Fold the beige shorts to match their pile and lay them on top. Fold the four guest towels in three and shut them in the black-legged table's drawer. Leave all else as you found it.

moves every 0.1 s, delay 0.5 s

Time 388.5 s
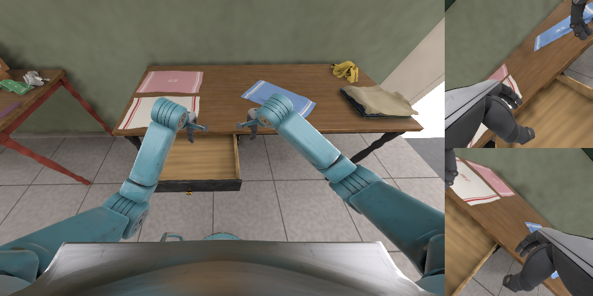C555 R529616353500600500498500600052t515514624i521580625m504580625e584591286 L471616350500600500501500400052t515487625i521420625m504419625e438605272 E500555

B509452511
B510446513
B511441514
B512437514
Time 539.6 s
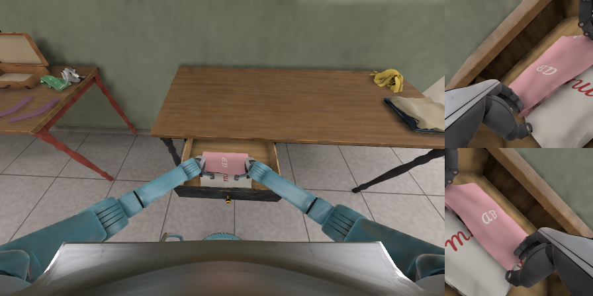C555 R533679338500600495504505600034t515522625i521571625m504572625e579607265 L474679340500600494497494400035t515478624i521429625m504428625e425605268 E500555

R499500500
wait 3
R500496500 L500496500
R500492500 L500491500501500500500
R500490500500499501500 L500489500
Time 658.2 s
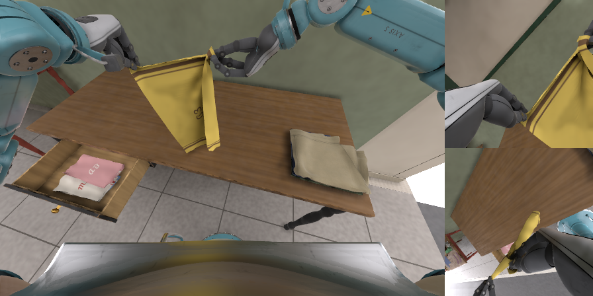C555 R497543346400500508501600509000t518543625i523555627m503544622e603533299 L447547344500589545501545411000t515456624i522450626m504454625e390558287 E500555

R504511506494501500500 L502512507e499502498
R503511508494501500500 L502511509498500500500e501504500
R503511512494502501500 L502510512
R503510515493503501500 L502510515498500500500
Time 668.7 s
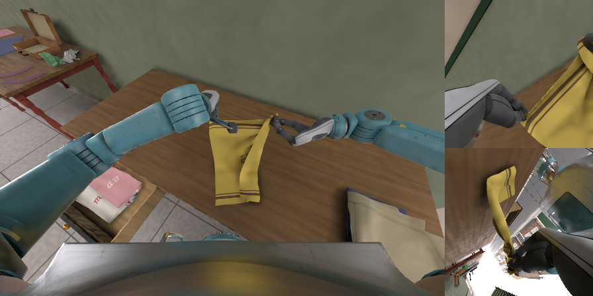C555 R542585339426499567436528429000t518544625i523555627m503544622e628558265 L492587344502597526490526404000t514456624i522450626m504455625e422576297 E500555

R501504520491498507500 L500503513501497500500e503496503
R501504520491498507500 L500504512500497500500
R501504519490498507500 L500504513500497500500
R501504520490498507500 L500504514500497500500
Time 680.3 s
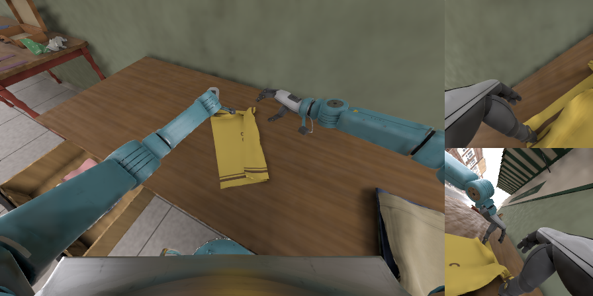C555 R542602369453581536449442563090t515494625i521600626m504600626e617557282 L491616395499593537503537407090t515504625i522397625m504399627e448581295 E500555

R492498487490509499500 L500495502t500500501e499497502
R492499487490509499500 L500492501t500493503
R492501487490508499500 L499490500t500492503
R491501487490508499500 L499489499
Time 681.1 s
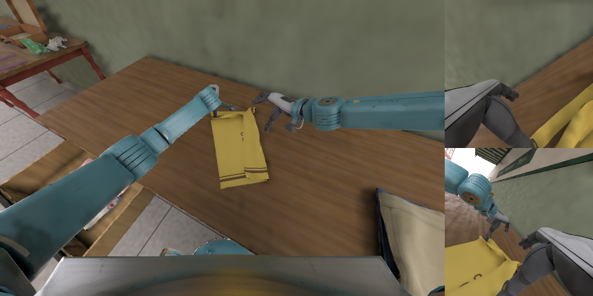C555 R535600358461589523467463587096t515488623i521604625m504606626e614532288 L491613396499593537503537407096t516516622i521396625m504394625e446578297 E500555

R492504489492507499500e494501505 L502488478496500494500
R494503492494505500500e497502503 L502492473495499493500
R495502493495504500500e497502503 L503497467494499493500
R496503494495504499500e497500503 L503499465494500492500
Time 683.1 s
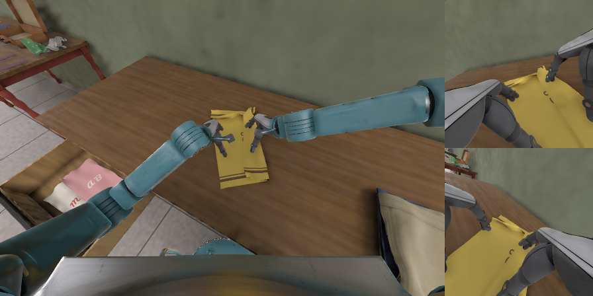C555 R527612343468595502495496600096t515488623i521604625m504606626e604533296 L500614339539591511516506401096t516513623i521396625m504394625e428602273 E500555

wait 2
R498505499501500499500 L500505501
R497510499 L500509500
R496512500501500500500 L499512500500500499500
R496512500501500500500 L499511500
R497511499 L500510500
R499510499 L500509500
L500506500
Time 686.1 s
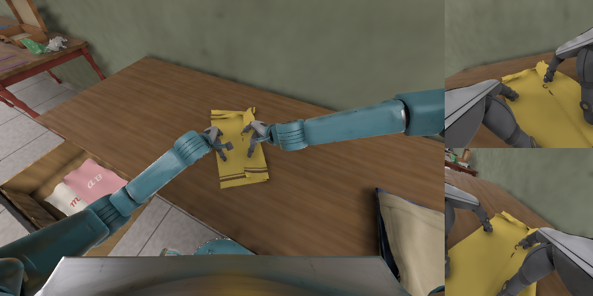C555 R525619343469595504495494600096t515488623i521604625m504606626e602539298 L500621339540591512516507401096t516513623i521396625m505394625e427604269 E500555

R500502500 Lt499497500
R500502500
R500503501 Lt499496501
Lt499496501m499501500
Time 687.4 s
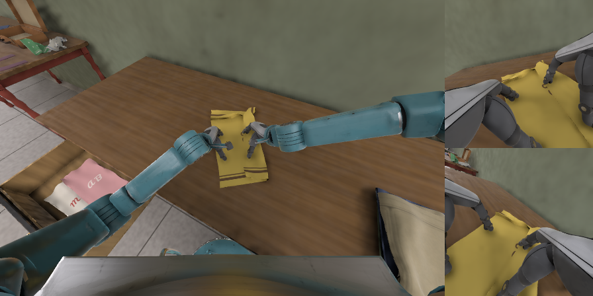C555 R525621343469595504495494600096t515488623i521604625m504606626e602541298 L500621339540591512515506401096t516509623i521396625m504393625e427604270 E500555

Lm499501500
L500505500m499501500
hold
Rt500500499
Rt500499499
Rt500498499
Rt500499501
Rt500501501
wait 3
Rt500501501 Lm499502500
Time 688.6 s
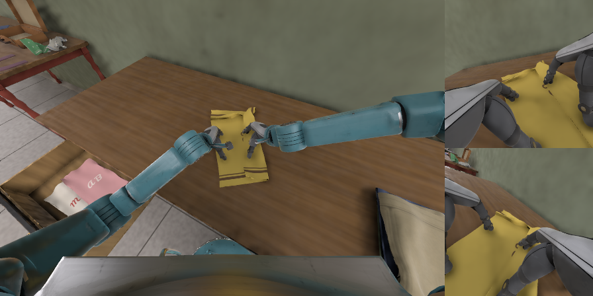C555 R525621342469595504495494600096t515487622i521604625m504606626e602541298 L500621339540591512516506401096t516509622i521396625m504393625e427604270 E500555

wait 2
Rt500501500
Rt500502500
Lm499502501
R500501501
R500502501t500501500
Rt500500499
R500502500t499498499
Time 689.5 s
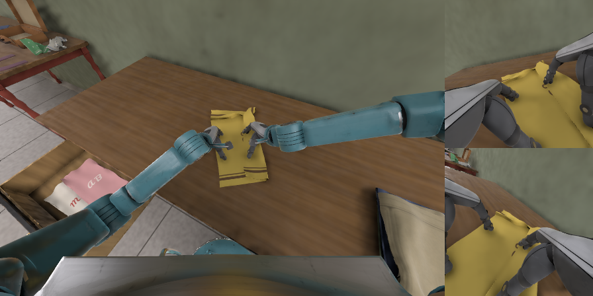C555 R525621342469595504495494600096t515488623i521604625m504606626e602540298 L500621339540591511515506401096t516509622i521396625m504393625e427604270 E500555

Rt499496498
R500502500
R502502501
R506502501
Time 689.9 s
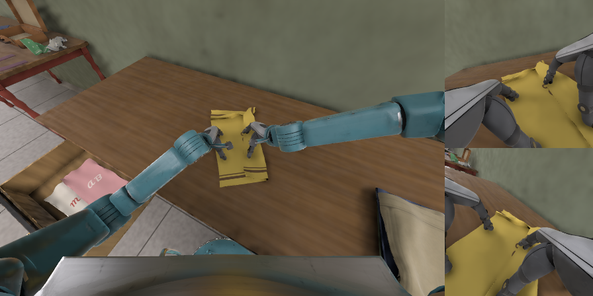C555 R525621343469595504495494600096t516488622i521604625m504606626e602541298 L500621339540591512516506401096t516509622i521396625m504393625e427604270 E500555

R511502502500499500500
R515502502m499501500
R518502503500499500500t499499500
R520502502500498500500 Lm500502501
R521502503m498500499
R521502503499499500500
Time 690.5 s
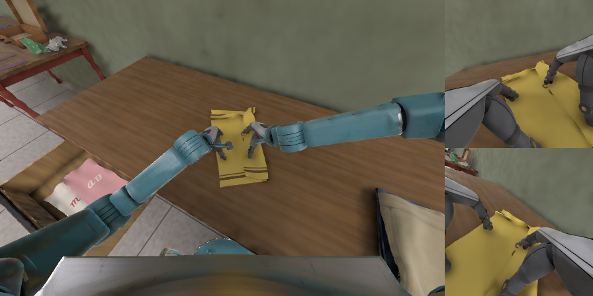C555 R526621343469595504495494600096t515485620i521604625m505606625e603541296 L500621339540591512516506401096t516509622i521396625m504393625e427604270 E500555

R521502503499499499500t497500499
R522502503500498499500m499501500
R522502503
R521502503500499500500t498500500 Lm499502501
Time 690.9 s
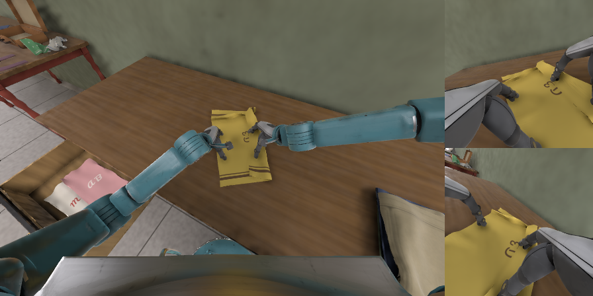C555 R533621344469595504492493599096t516484621i521604625m505606625e609540292 L500621339540591512516506401096t516509622i521396625m504393625e427604270 E500555

R521502503499499500500m499500501 Lt497498501
R522502503499499500500
R522502503500499500500 Lm499502500
R522502503500499500500t501502502 Lt497498500
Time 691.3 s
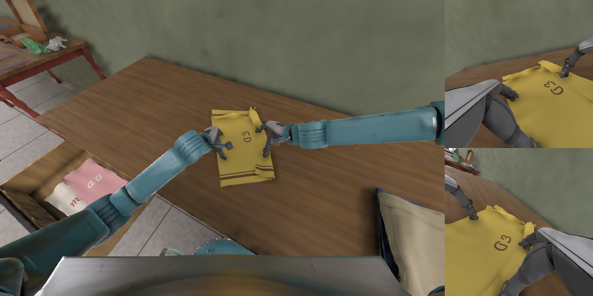C555 R541621345469595503490494599096t515483620i521604625m504607624e614539288 L500621339540591512516506401096t516509622i521396625m504394625e427604270 E500555

R520502503500498500500t502503503m498498501
R519502503
R517502503t501503501
R516502502499499499500t499503501m499498500
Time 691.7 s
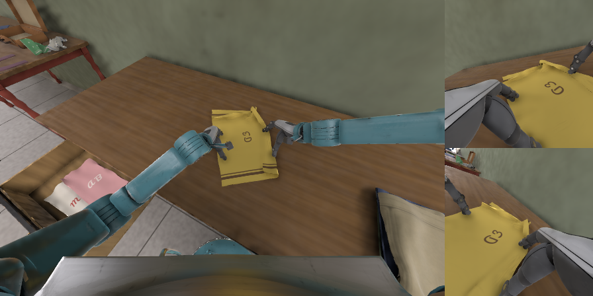C555 R550621345469595502488494599096t513483620i521604625m505608625e618538284 L500621339540591512516506401096t516509623i521396625m504394626e427604270 E500555

R512502502t499503501
R509502501m499498500
Rt498502500m499498500
hold
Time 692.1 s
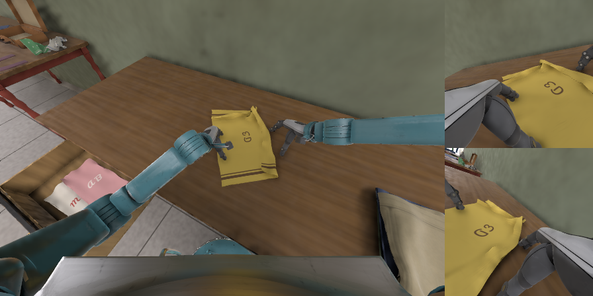C555 R558622347469595502486493599096t516486622i521604625m504607626e620536281 L500621339540591512516506401096t515509623i521396625m504394625e427604270 E500555

Rt497501500 Lt498498500
R501503501500500500500t496501500
hold
Lm499503501
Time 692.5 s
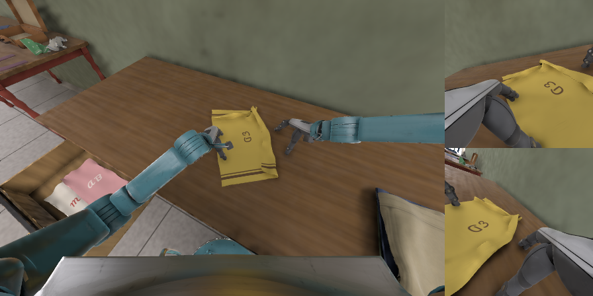C555 R562622347469595501485494599096t517488623i521604625m504607625e621535280 L500621339540591512516506401096t516509623i521396625m504394625e427604270 E500555

Rt496501500
hold
Rt496501500m500499500
hold
R500500501t496502500
R501496501m500499501
R500490500e504496494
R492487495500502500500t501499500m500501500e507503491
R483486489500505500500t502498500e508511490
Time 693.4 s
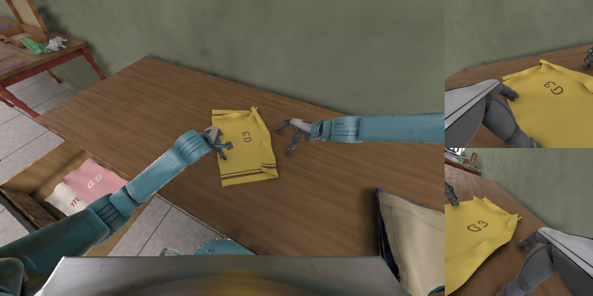C555 R562622347469595501485494599096t516488623i521604625m504606625e621534281 L500621339540591512516506401096t516509622i521396625m504393625e427604270 E500555

R474490483500508500500t503499500e506517493
R468493480500510500500e500517501
R465498478500510500500t501500500e493515510 Lm499502500
R465503478500510501500e488514516
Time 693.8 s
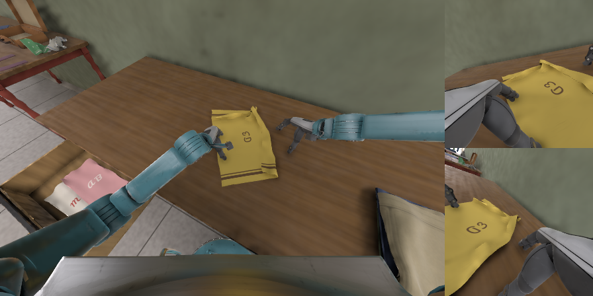C555 R561618346469595501486494599096t513489623i521604625m504605626e622534279 L500621340540591512516506401096t515509622i521396625m504394625e427604270 E500555

R470508481500509501500
R476512485500507500500
R485513491500505500500
R492513495
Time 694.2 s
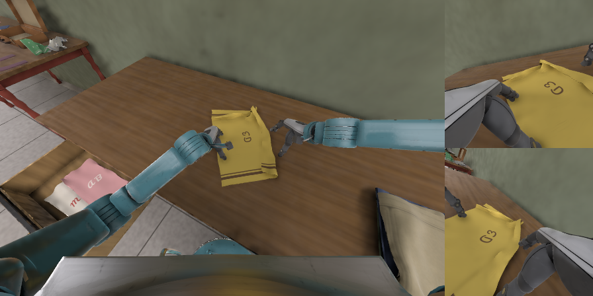C555 R549615338470595505499494600096t515488623i521604625m504606625e622541279 L500621339540591512516506401096t516509622i521396625m504394625e427604270 E500555

R497509498
hold
hold
hold
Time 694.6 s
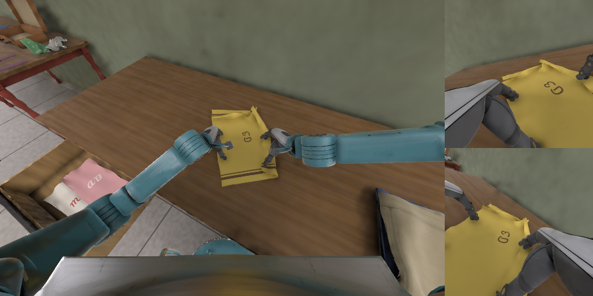C555 R539619332470595509510494599096t515488623i521604625m504606625e616547285 L500621339540591512515506401096t516509622i521396625m504394625e427604270 E500555

hold
R500501501
R500502501 Lm499502501
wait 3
Rt500501500
hold
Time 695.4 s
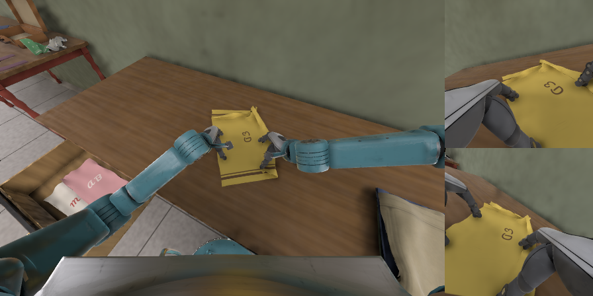C555 R538621331470595509511494599096t515487623i521604625m504606625e615548286 L500621339540591512515506401096t515509622i521396625m504394625e427604270 E500555

R500502501m501500500
Rt500502500
hold
Rt499503500
R501501501t499504500
R504501501500499500500
R507502501t499504501
R509502501500498500500m499501500
R511502501500497500500
R514502502500496500500
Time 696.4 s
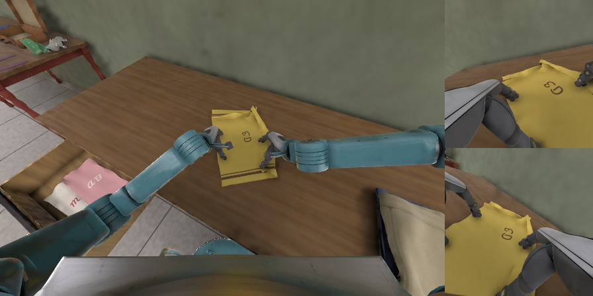C555 R538621331470595509511494599096t516489622i521604625m505606625e615548286 L500621339540591512516506401096t515509623i521396625m504394625e427604270 E500555

R515502502500496500500m499500500
R516502502500496500500t496501500
R516502502500496499500
R517502502500496499500
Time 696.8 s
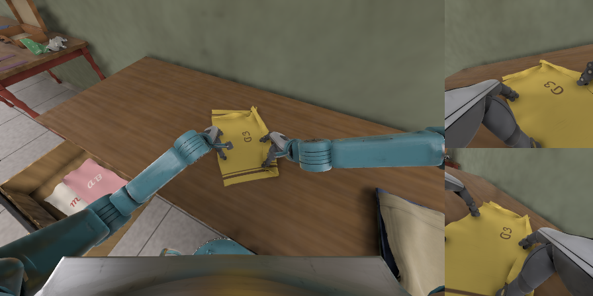C555 R541621332470595508508494600096t517492623i521604625m505607625e618548283 L500621339540591512516506401096t516509623i521396625m504394625e427604270 E500555

R518502502500496500500t496501500m499499500
R519502502500495500500 Lt499498501
R518502503500495500500t496501500
R518502503500495500500t496501500
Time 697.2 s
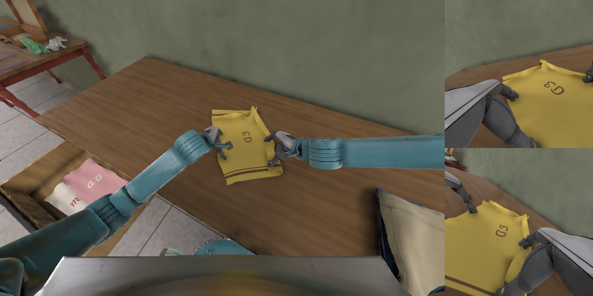C555 R546621332469595506503495600096t517493623i521604625m504607625e622546278 L500621339540591512516506401096t516509623i521396625m504394625e427604270 E500555

R518502502500496500500t496501500 Lt499499500
R519502502500496499500t496501500
R518502502500496499500
R517502502500495500500
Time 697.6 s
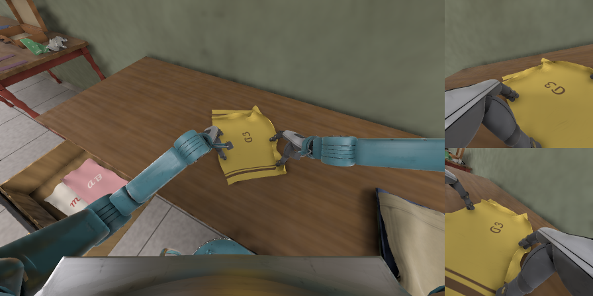C555 R553621333469595504496495600096t517493623i521604625m504607625e626544273 L500621339540591512516506401096t516509623i521396625m504394625e427604270 E500555

R516502502501496500500
R516502502501496500500t495500499m501500500
R514502502500496499500 Lt498499500
R514502502500496499500
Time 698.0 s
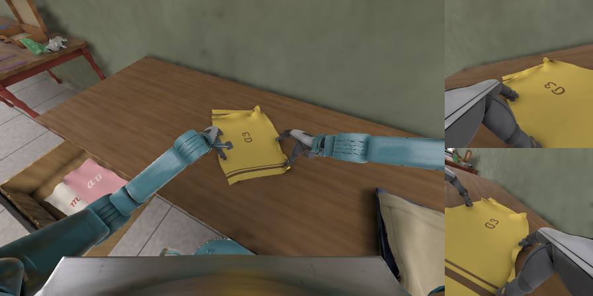C555 R560621333469595502490495599096t516494623i521604625m504606625e628542268 L500621339540591512515506401096t516509623i521396625m504394625e427604270 E500555

R510502502 Lt497498500
R506501501501499500500t494499500
hold
hold
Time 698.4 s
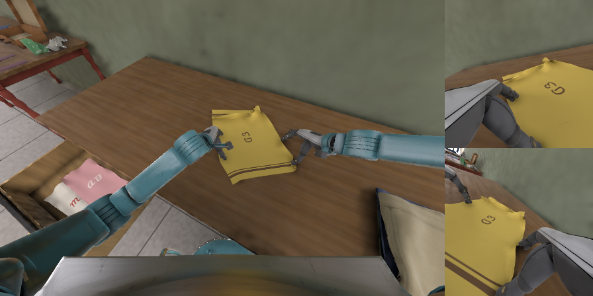C555 R566621334468595500484495599096t517494623i521604625m504606625e630539266 L500621339540591512516506401096t516509623i521396625m504394625e427604270 E500555

Lt496499500
hold
hold
Rt496499499
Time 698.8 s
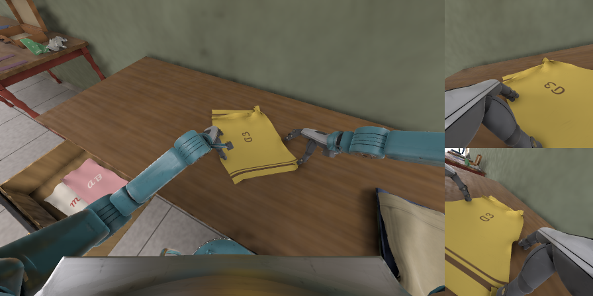C555 R569621334468595499482495598096t515494623i521604625m504606625e630538265 L500621339540591512516506401096t517508623i521396625m504394625e427604269 E500555

hold
Lt495498500
R501502501t497499500
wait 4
Lt495498500
hold
hold
hold
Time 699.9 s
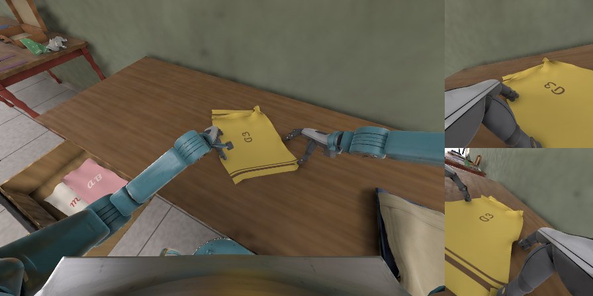C555 R569621334468595499482495598096t516494623i521604625m504606625e630538266 L500621339540591512516506401096t516509623i521396625m504394625e427604269 E500555

Lt494498500
hold
hold
Rt497499499
hold
hold
Rt497499500
Lm500502500
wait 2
R505501500t498504502i500499500m500498500 L499503500t496493503i500502501m500504501
R509500501t499512502i500493501m500492500 L499501500t498486503i500507501m500508501
R511495502t498515500i500489500m500487500e503497493 L499496500t499483501i500512500m500513500
R509489502501499499500t497510499m500488500e503497492 L500492499499501502500t499489500i500511500m500512500
R500484504501500495500t499507499i500496498m500488500e501497497 L502487497498500507500t500494499i501510500m500511500
R492483506500500490500t500504500i500494499m500488500e498498505 L503485494497500513500t500493499i501511500m500512500
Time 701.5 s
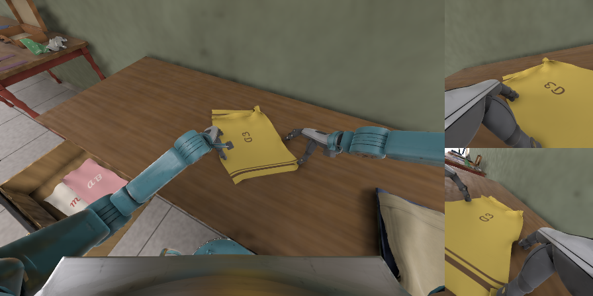C555 R570621334468595499482495598095t517494624i521603625m504606625e630538265 L500621339540591512516506401096t516508623i521396625m504394625e428604270 E500555

R488486507500500489500t500506500i500489500m500488500e495501511 L503488493496500514500t500496500i500511500m500512500
R486491507500501491500t500506500i500497500m500501500e494503513 L503492494496499512500t500496500i500504500m500505500
R486493507501501492500t501519498i500492500m500498500e493502515 L503495494497499510500t500497500i500503500m500505500
R485495507500500492500t500501500i500497500m500497500e491500518 L503497493497500510500t501486499i500508499m500504499
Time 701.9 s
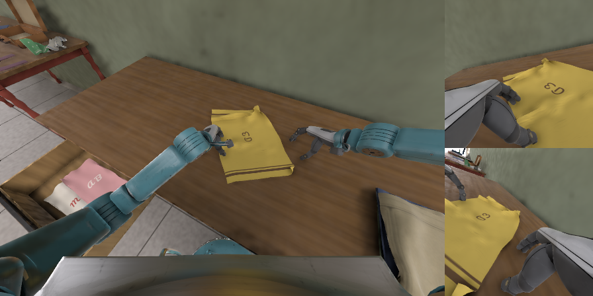C555 R573617335471596500482495598068t515508624i521592625m504591625e631537263 L500618339536593510515504401069t515493625i521410626m504408625e429602272 E500555

R481498508500500491500t501506500i500493500 L503498493496499512500t500499500i500502500m500502500
R478501508500501490500t500492501i500499500 L504500493496499513500t500495500i500504500m500503500
R482505507500501491500 L503505494497499511500t499505500i500497500m500500501
R489507504 L501507496498500507500
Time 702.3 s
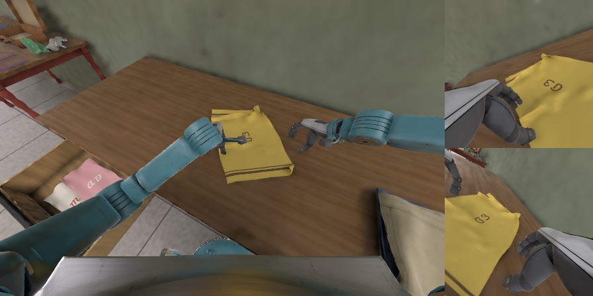C555 R568613338485599500482497598052t515517624i521584625m504585625e629537268 L500614336519598505516502401054t515488625i521419626m504418625e436599278 E500555

R495505502501500498500 L500505498m500499500
hold
L500501500
hold
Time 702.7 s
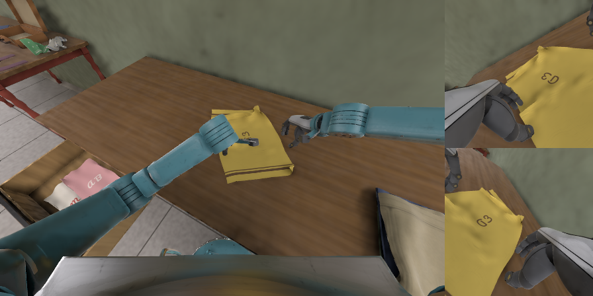C555 R560613341498600500483500598048t515517625i521579625m505580625e622537279 L501615333503600500517500401045t515482624i521424625m504422625e442596282 E500555

hold
hold
hold
R501500499
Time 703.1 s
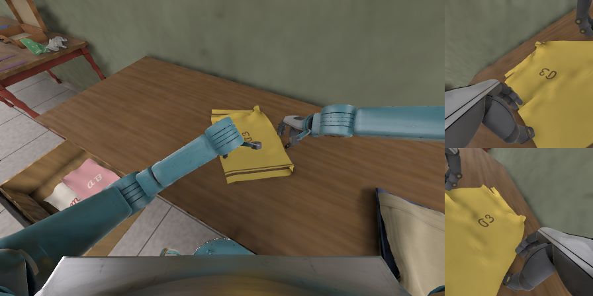C555 R559614342500600501483499598050t515515625i521580625m505580625e621537280 L501616332500600499517499401050t515486624i521421625m504421625e443596282 E500555

hold
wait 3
R500501500 L500501500
Re497496502 Le499495498
Re496493502 Le498491496
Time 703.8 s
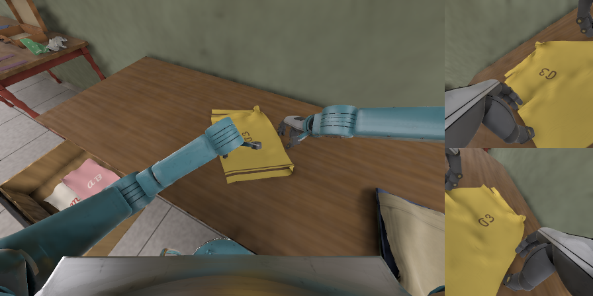C555 R559614341500600501483499598050t515515625i521580625m505580625e621537280 L501616332500600499517499401050t515486624i521421625m504421625e443596282 E500555

R499500500e495492502 L500501500e498488494
Re495492502 Le498488492
R500502500e494491502 Le499486491
Re494490501 Le499484490
Re493490501 L500500500500500500500e499482490
R500500500e493490501 Le499481491
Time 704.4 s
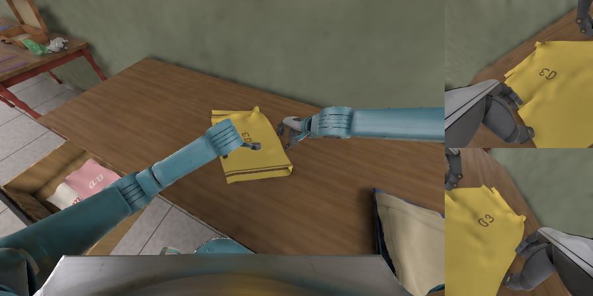C555 R559618343500600501483499598050t515515625i521580625m505580625e620538282 L501619334500600499517499401050t515486624i521421625m504421625e442596282 E500555

Re493491501 Le499481491
Re493491501 Le499481491
Re492491500 Le500481491
R500499500e493491500 Le501482492
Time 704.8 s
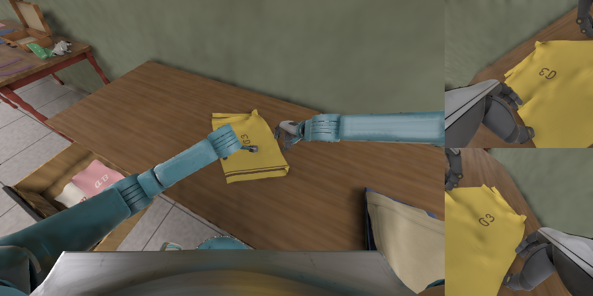C555 R559626346500600501482499598050t515515625i521580625m505580625e617542286 L501627337500600499517499401050t515486624i521421625m504421625e441598281 E500555

Re494492500 L500499500e501484494
Re495494500 Le501487495
Re496496500 Le501490496
R500499500 L500499500
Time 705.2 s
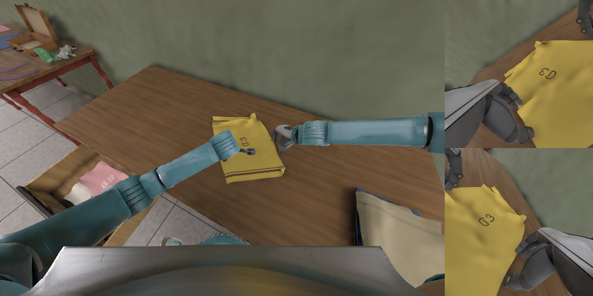C555 R559635349500600501483499598050t515515625i521580625m505580625e614547289 L501637340500600499517499401050t515486624i521421625m504421625e441599281 E500555

hold
hold
hold
hold
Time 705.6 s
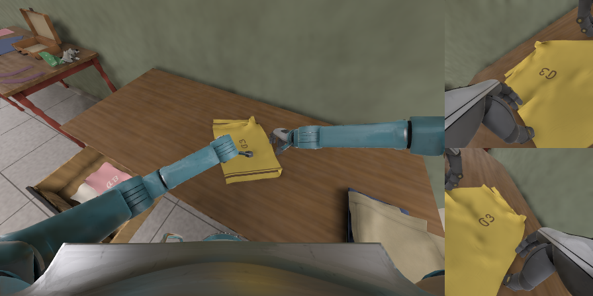C555 R559641351500600501483499598050t515515625i521580625m505580625e611551291 L501643342500600499517499401050t515486624i521421625m504421625e442599281 E500555

hold
R500500501 L500500500
R499503503 L500502502
R499506505499500500500 L500503504501500500500
R499507507 L501504505
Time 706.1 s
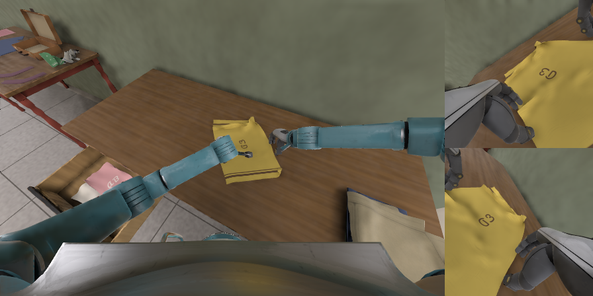C555 R559641351500600501483499598050t515515625i521580625m505580625e611551291 L501643342500600499517499401050t515486624i521421625m504421625e442599281 E500555

R499507507 L501504505
R499509505 L500507504
R500511503 L499508502
R500508501 L500506501
hold
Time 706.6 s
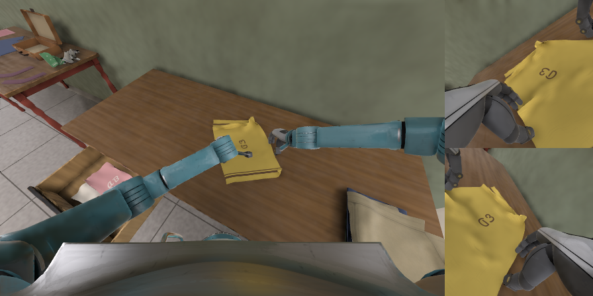C555 R559643353500600500483500598050t515515625i521580625m505580625e610552293 L501644343500600500517500401050t515486624i521421625m504421625e442599281 E500555

L500500500
hold
hold
L500501500
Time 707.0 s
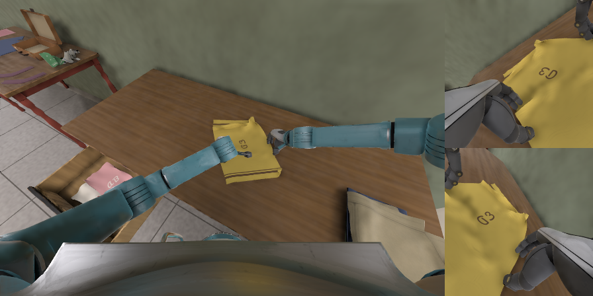C555 R559647355500600500483500598050t515515625i521580625m505580625e608554294 L501647345500600500517500401050t515486624i521421625m504421625e443599281 E500555

R500502500 L500502500
R500504500 L500504500
R500504500 L500504500
R500503500 L500504500
R500504500 L500505500
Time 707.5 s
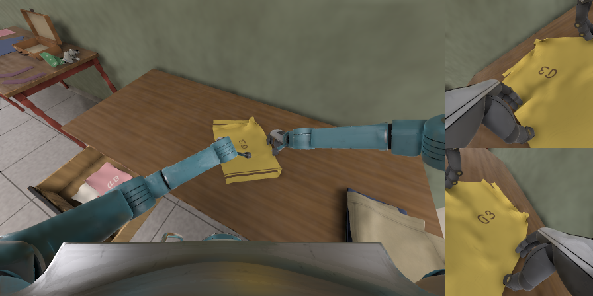C555 R559647355500600500483500598050t515515625i521580625m505580625e608554294 L501647345500600500517500401050t515486624i521421625m504421625e443599281 E500555

Lm500499500
hold
Ri501500500 Lt501500500
Rt500500499m499500500
